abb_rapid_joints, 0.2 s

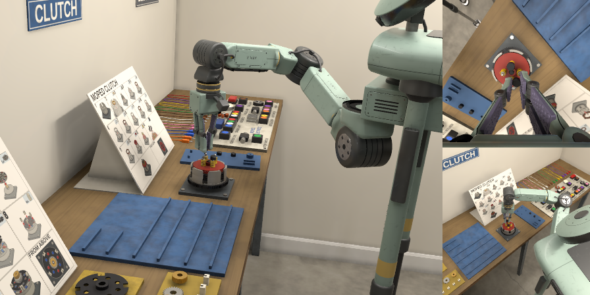R joints 47 112 -73 112 -64 97 -81, 629 103 952, 0 0 -100, 49 87 0, 14. Torso joints 581. Base. Camera -13 1371 1426, 40 -86 -32, -89 -44 6
MoveAbsJ [47.1,111.7,-73.1,112.1,-63.6,96.5,-80.9], vmax, fine, tool0;
g_MoveTo 14.5;
Set_torso [580.9];
Set_base [0.0,0.0,0.0];

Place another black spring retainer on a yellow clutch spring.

MoveAbsJ [45.9,111.4,-73.9,112.8,-64.2,95.7,-78.5], vmax, fine, tool0;
g_MoveTo 11.8;
Set_torso [582.2];
Set_base [-0.2,-0.2,0.0];
